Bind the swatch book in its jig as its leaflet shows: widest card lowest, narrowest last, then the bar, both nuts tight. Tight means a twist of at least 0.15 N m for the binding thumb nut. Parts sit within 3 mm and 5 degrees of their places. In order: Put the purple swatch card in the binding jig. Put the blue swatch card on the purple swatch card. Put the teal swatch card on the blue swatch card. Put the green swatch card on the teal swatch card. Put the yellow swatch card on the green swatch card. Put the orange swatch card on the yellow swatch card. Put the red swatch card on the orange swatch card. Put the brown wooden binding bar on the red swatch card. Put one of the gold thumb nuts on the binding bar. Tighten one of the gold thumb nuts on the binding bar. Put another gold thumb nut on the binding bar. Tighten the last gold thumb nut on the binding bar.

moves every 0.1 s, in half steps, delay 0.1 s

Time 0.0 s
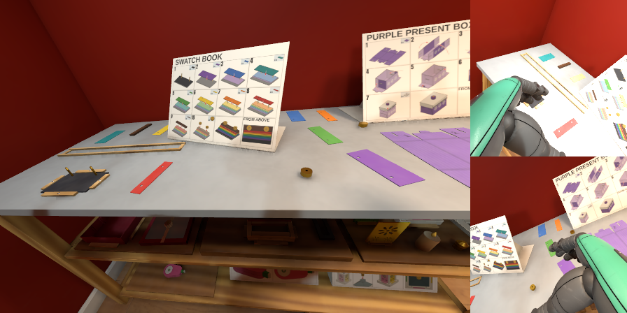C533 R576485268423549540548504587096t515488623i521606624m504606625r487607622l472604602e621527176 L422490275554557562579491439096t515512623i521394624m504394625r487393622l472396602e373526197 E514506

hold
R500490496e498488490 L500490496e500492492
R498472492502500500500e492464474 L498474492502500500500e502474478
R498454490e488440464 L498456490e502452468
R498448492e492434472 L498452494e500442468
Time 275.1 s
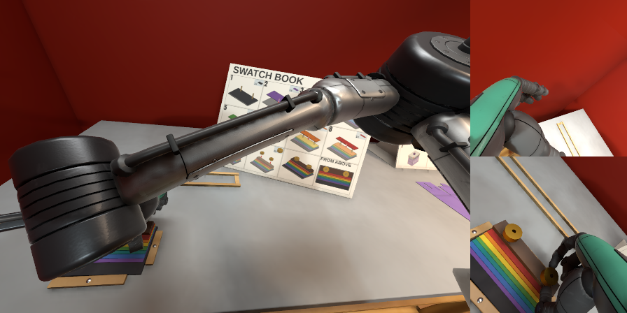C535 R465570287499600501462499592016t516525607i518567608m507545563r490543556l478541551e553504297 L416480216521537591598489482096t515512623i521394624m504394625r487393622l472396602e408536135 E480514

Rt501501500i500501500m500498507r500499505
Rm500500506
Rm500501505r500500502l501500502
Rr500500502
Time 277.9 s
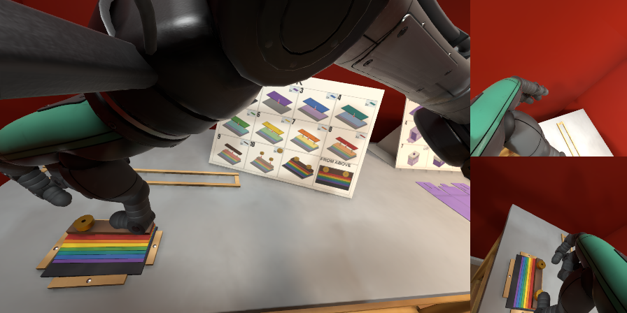C535 R469537271486599502403486520028t516517607i516576608m507544574r490540566l479539560e579508295 L416480216521537591598489482096t515512623i521394624m504394625r487393622l472396602e408536135 E480514

hold
hold
hold
hold
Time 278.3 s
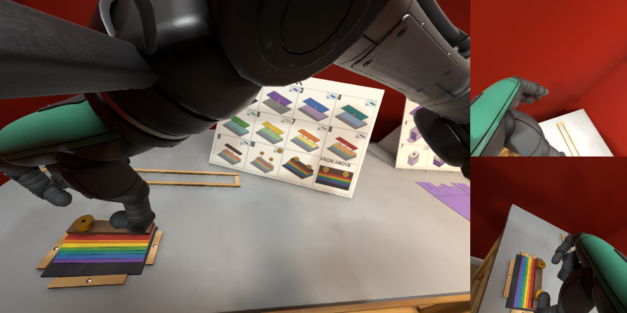C535 R469537271486599502403486520028t516517607i516576608m507544574r490540566l479539560e579508295 L416480216521537591598489482096t515512623i521394624m504394625r487393622l472396602e408536135 E480514

done
